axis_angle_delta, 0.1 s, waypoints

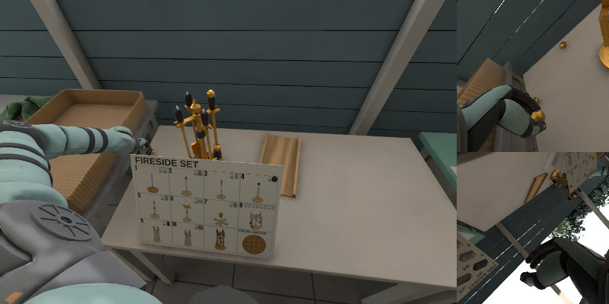R 459 -437 318, 97 -26 -1, 26 96 -5, 16, tips 13 25 105, 20 54 105, 6 53 105. L 399 648 66, -3 -1 -100, -80 -60 3, 17, tips 13 -24 104, 20 -54 105, 6 -54 106. Base. Head 32 44. Camera 100 44 701, 56 38 -73, 53 -85 -4

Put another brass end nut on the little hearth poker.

right position: 0.1 -0.1 -0.1; rotation: 0.26 -0.94 -0.21 0.6; gripper: 1.5; thumb: 0.0 0.0 0.0; index: 0.0 0.0 0.0; middle: 0.0 0.0 0.0
left position: 2.6 -0.6 9.0; rotation: -0.21 0.37 0.91 14.8; gripper: 0.2; thumb: 0.1 -1.6 -0.5; index: -0.1 0.8 -0.2; middle: 0.0 0.9 -0.3
base: 0.0 0.0 0.0
head: -0.1 0.0
